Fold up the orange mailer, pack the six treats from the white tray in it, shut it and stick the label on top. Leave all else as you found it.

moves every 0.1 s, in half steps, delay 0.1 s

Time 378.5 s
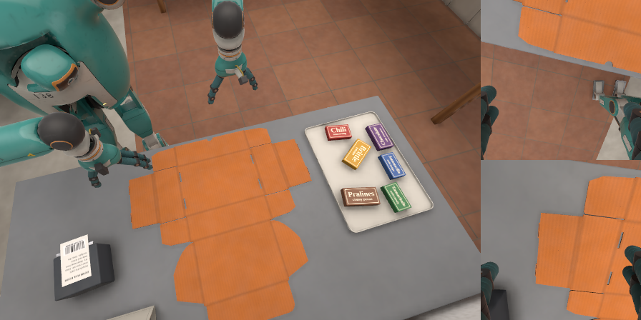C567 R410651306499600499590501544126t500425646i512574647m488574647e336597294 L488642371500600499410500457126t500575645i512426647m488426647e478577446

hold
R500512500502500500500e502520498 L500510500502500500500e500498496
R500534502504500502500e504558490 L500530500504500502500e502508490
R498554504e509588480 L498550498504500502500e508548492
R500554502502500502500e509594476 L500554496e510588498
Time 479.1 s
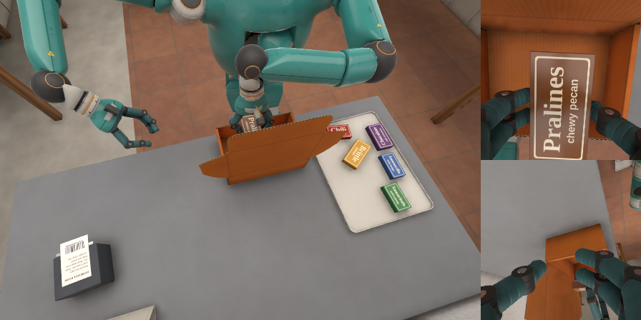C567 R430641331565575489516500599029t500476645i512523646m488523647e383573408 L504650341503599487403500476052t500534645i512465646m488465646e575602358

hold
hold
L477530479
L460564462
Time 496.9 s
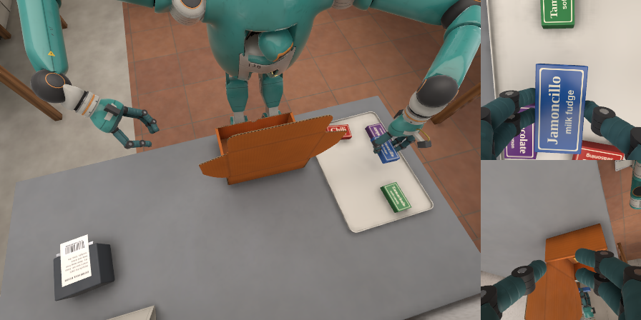C567 R430641331565575489516500599029t500476645i512523646m488523647e383573408 L609663333503599486403500477042t500529645i512470646m488470646e647602405

L406478544
L406476544500500500500
L408476544
L410476544
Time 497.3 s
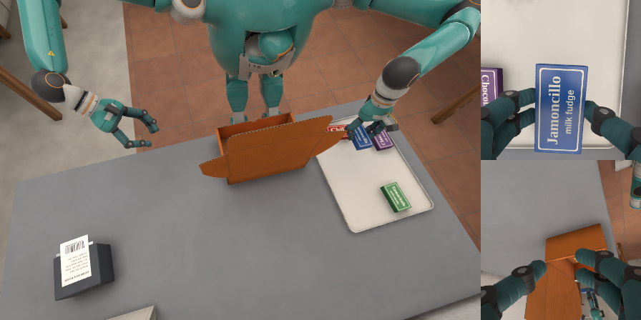C567 R430641331565575489516500599029t500476645i512523646m488523647e383573408 L588658343504599486403500477042t500529645i512470646m488470646e644602400

L406478542
L402482535
L399488517e437504427
L394494495
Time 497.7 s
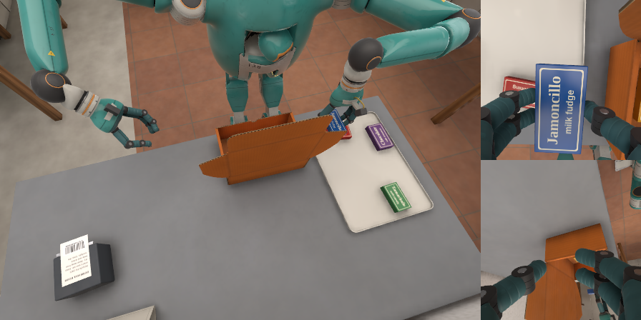C567 R430641331565575489516500599029t500476645i512523646m488523647e383573408 L567654351504599486403500477042t500529645i512470646m488470646e636603388

L395500479
L397502473
L399500473
L399498475
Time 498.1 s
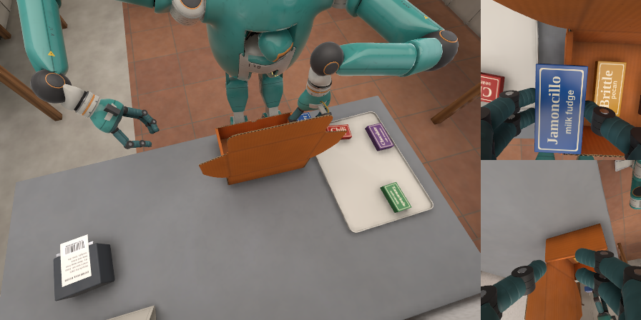C567 R430641331565575489516500599029t500476645i512523646m488523647e383573408 L544654347504599487403501477042t500529645i512470646m488470646e617605371

L397500477
L397498477
L397496477
L399494477
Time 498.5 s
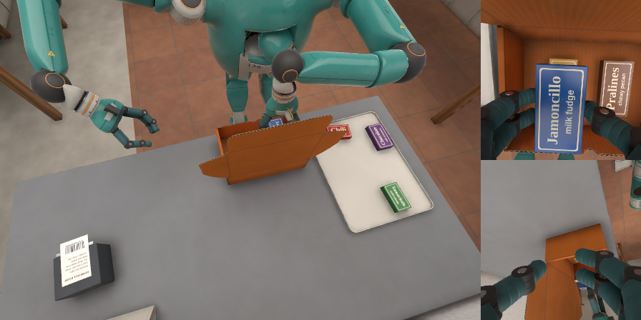C567 R430641331565575489516500599029t500476645i512523646m488523647e383573408 L521654342504599487403501477042t500529645i512470646m488470646e595605362

L397494477
L401502477
L435538485
L474578493
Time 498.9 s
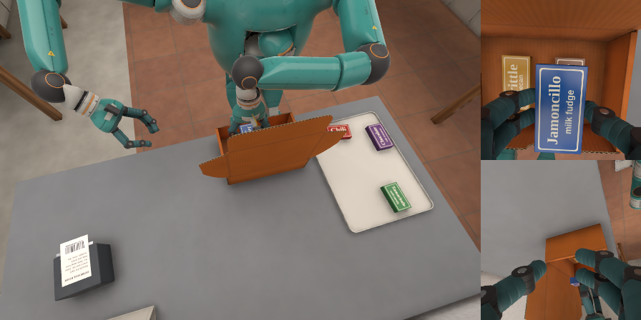C567 R430641331565575489516500599029t500476645i512523646m488523647e383573408 L500654337504599487403501477042t500529645i512470646m488470646e572603359

L498598498
L502596500
L500574502
L500546502
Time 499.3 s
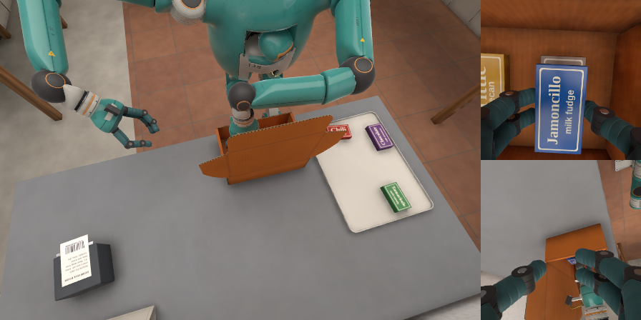C567 R430641331565575489516500599029t500476645i512523646m488523647e383573408 L498674336504599487403501477042t500529645i512470646m488470646e569613359

L500520500
hold
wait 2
Lt500485496i500514497m500512498
Lt500501500i500501500m500501500
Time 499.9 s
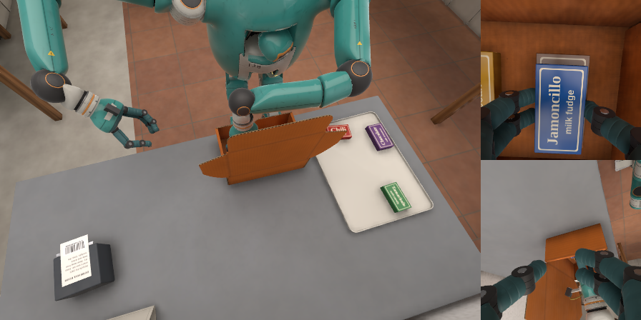C567 R430641331565575489516500599029t500476645i512523646m488523647e383573408 L498678336504599487403500477043t500530645i512469646m488470646e569617360

Lt500501500i500499500m500499500
L500504500t500502500i500497500m500497500
Lt500503500i500496500m500496500
Lt500508500i500493500m500493500
Li500495500
Lm500497500
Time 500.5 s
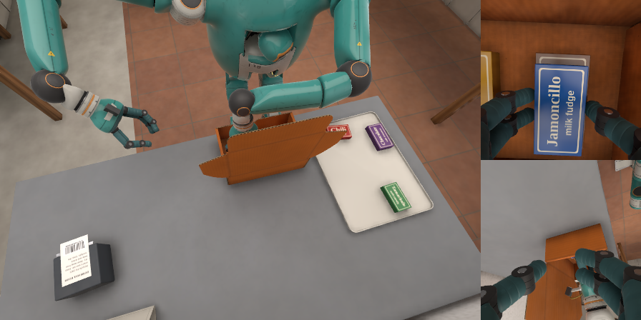C567 R430641331566575489516500599029t500476645i512523646m488523647e383573408 L498678336503599487403500477052t500534645i512465646m488465646e569617360

hold
hold
L498476500
L494432498
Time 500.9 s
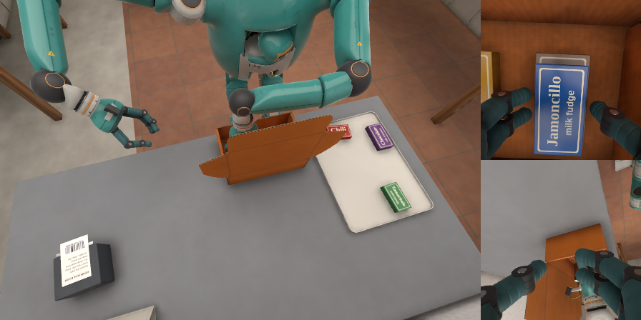C567 R430641331565575489516500599029t500476645i512523646m488523647e383573408 L498678336503599487403500477060t500539645i512462646m488462646e569617360

L496402498
L502396500
L530418507
L569456515
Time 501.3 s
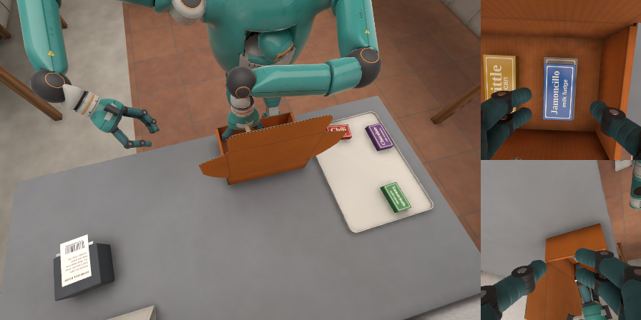C567 R430641331566575489516500599029t500476645i512523646m488523647e383573408 L498657336503599486403500477060t500539645i512462646m488462646e569607359

L595488521
L605502523
L603504525
L601502525
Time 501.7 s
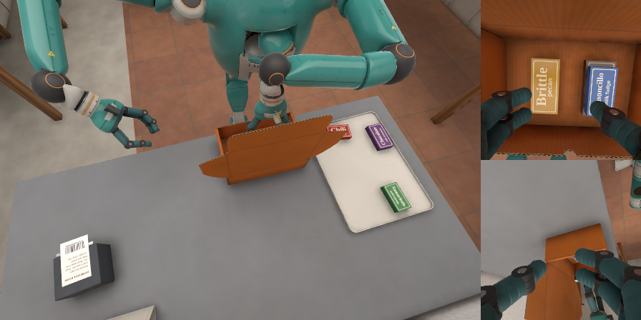C567 R430641331566575489516500599029t500476645i512523646m488523647e383573408 L519655341503599486403500477060t500539645i512462646m488462646e588605360

L601498523
L601498523
L601498525
L601496527
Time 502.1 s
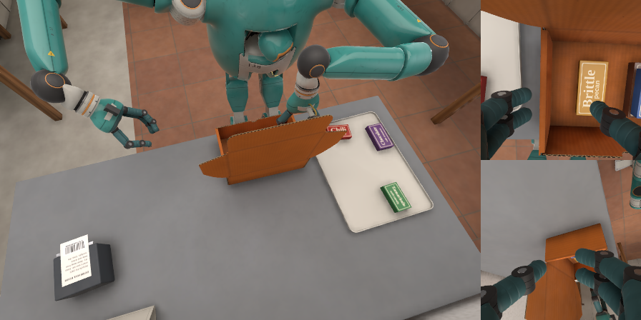C567 R430641331566575489516500599029t500476645i512523646m488523647e383573408 L542654346503599486403500477060t500539645i512462646m488462646e610605367

L601496525t500505500i500495500m500495500
L603500523
L604502509
L603506489
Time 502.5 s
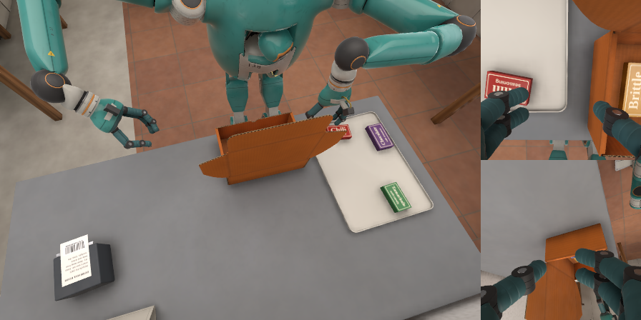C567 R430641331566575489516500599029t500476645i512523646m488523647e383573408 L564654351503599486403500477068t500543645i512458646m488458646e630603382

L596508465500498500500
L585506440
L574506425500498498500
L566508419
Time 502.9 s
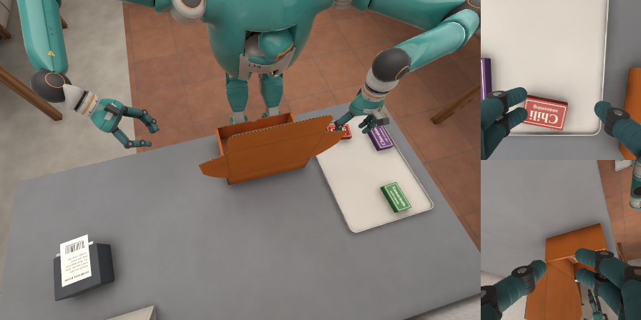C567 R430641331566575489516500599029t500476645i512523646m488523647e383573408 L584655342503599486403500476069t500544645i512457646m488457646e641602395

L564508419500498500500
L568506421500498500500
L568506421
L568506421
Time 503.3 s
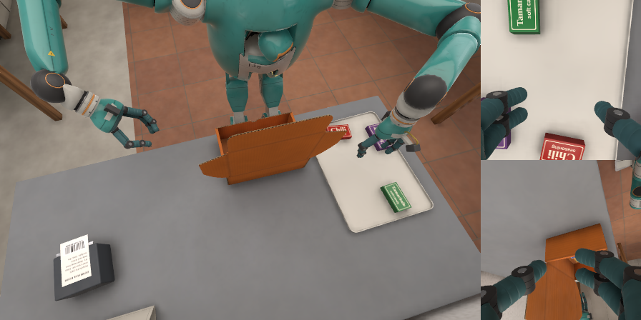C567 R430641331565575489516500599029t500476645i512523646m488523647e383573408 L599657324503599487403500475069t500544645i512457646m488457646e640603394

L568506421498498498500
L568506421
L566506421498498500500
L566506421
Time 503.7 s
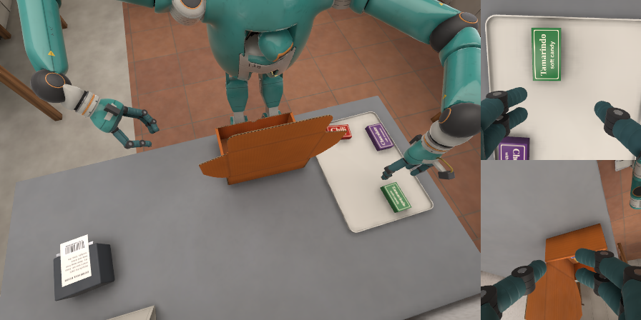C567 R430641331565575489516500599029t500476645i512523646m488523647e383573408 L615658307503599487403500474069t500544645i512457646m488457646e635605387

L551504440
L523502471
hold
hold
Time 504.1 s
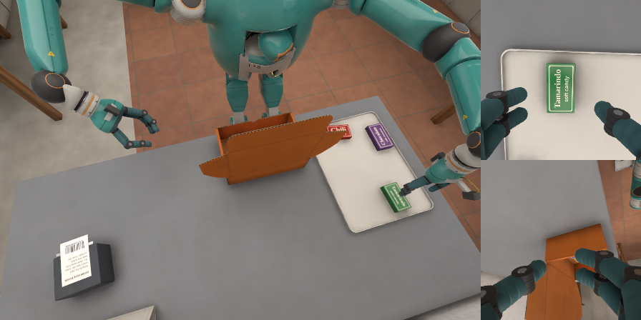C567 R430641331565575489516500599029t500476645i512523646m488523647e383573408 L623659297503599487404500473069t500544645i512457646m488457646e627605379

hold
L498542500500498500500t500497500i500502500m500502500
L496582500500496500500t500493500i500505500m500505500
L496594500500496500500t500497500i500502500m500502500
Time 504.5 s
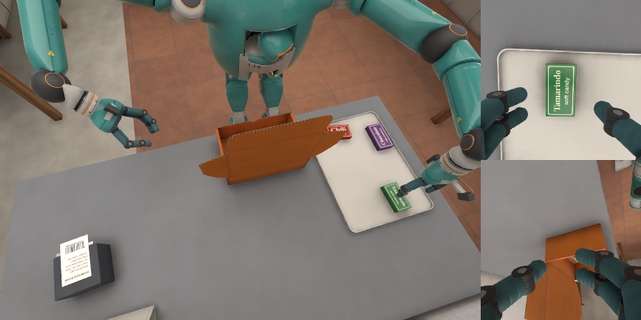C567 R430641331566575489516500599029t500476645i512523646m488523647e383573408 L623665297504599487404500473067t500542645i512458646m488458646e627607379

L500580498t500500501
L500562500
L500544500
L500524500
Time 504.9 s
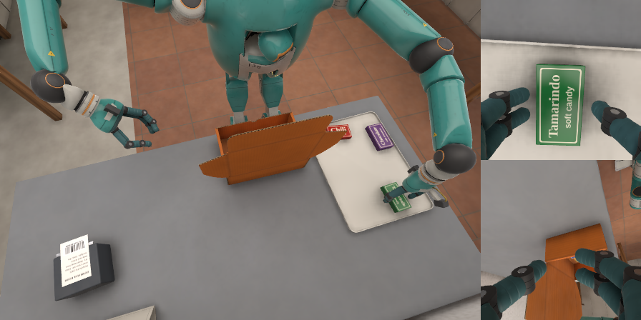C567 R430641331565575489516500599029t500476645i512523646m488523647e383573408 L623681297504599487404500471064t500541646i512460646m488460646e626615379

hold
Lm500500501
Lt500496500i500504501m500504501
Lt500488499i500512500m500512500
Lt500488500i500512500m500512500
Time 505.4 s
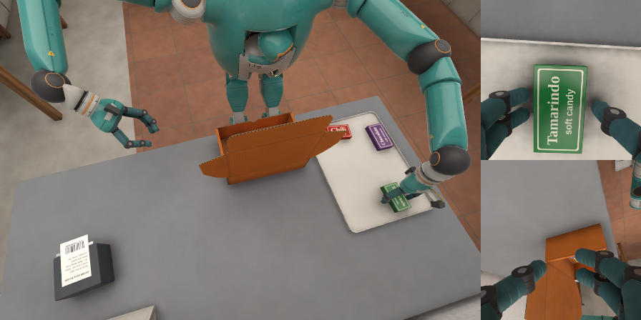C567 R430641331566575489516500599029t500476645i512523646m488523647e383573408 L623683297504599486404500471063t500540646i512461647m488460646e625617379

Lt500495500i500506500m500512500
Lt500501500i500499500m500505500
Lt500493498i500505499
Lt500479494i500515496m500512497
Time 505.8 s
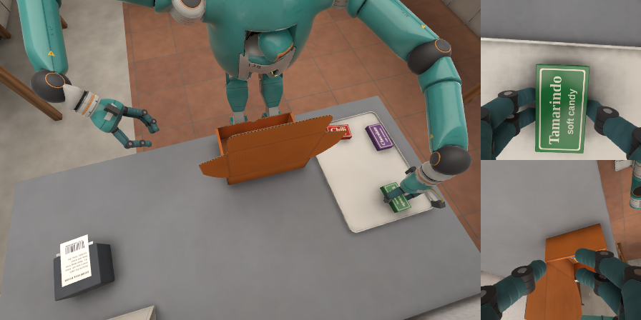C567 R430641331566575489516500599029t500476645i512523646m488523647e383573408 L623683297504599487404500471048t500533646i512468647m488468647e625617379

Lt500469488i500524493m500522494
Lt500468487i500527492m500525492
hold
Lt500470488
Lm500525493
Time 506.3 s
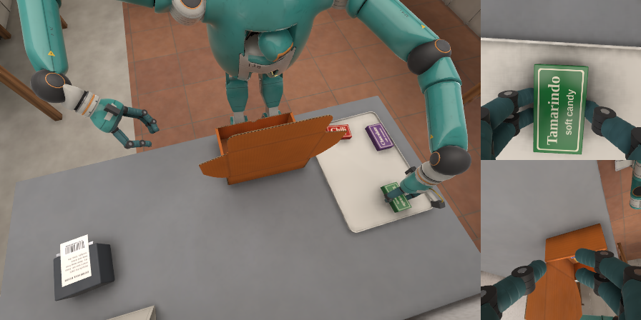C567 R430641331566575489516500599029t500476645i512523646m488523647e383573408 L623683297504599487404500471044t500529645i512469646m488469646e625617379

hold
L500494500
L502456496
L504414494
L485408515
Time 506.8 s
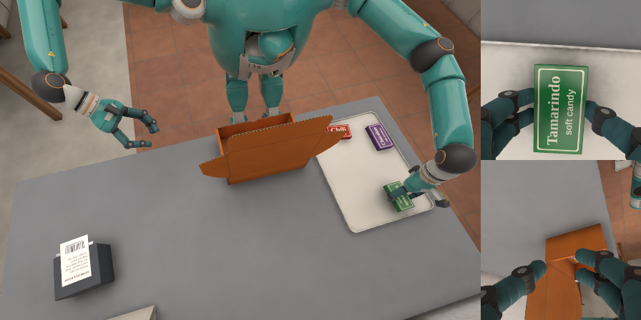C567 R430641331565575489516500599029t500476645i512523646m488523647e383573408 L623676296504599486404500471044t500529645i512469646m488469646e626615379

L462432544
L445462567
L434484579502502500500
L430490581t500471489i500526492m500524493
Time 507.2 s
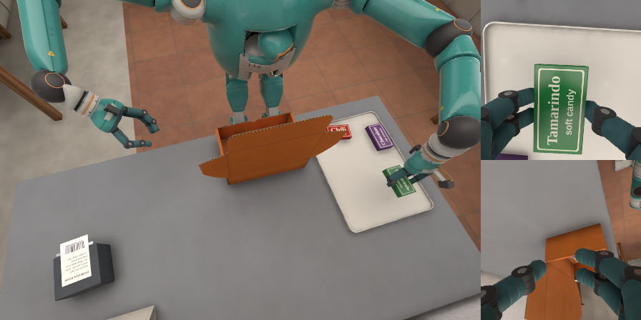C567 R430641331566575489516500599029t500476645i512523646m488523647e383573408 L614664307504599486404500471043t500529645i512469646m488469646e633608385

L430484579500502500500e527482531
L432480579
L432480579502502502500
L432480577502504502500
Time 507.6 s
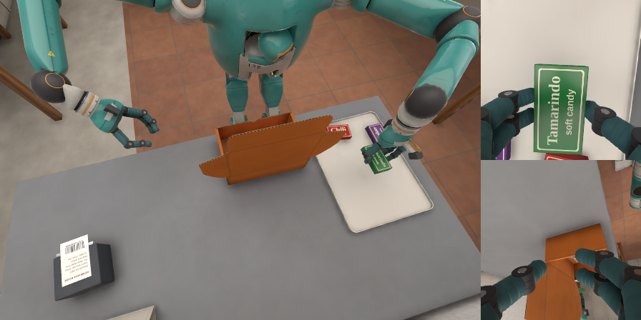C567 R430641331566575489516500599029t500476645i512523646m488523647e383573408 L599660325505599486404501473044t500529645i512469646m488469646e640604393

L434480577
L434478581
L432480579502502500500
L423486570
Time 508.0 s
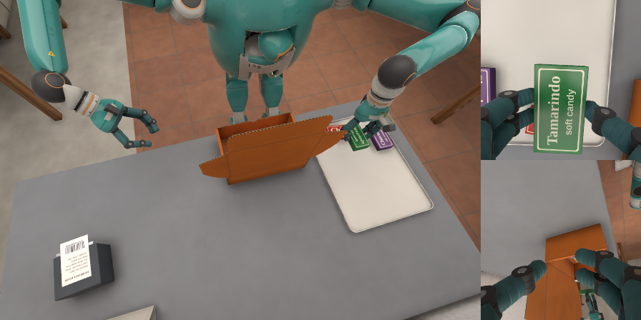C567 R430641331566575489516500599029t500476645i512523646m488523647e383573408 L584655342504599486403500475044t500529645i512469646m488469646e641602395

L409494556502502502500
L398496529e445508433
L394496503500502500500e428508420
L393496483500502500500e414510418
